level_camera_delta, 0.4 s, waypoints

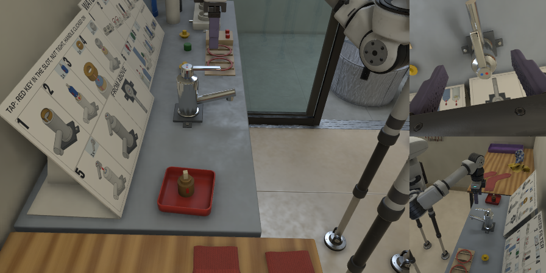R 23 341 753, -1 100 0, -1 0 -100, 80. Camera 575, 1 66 75, 100 -1 0

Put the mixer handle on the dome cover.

R506498500500501499500
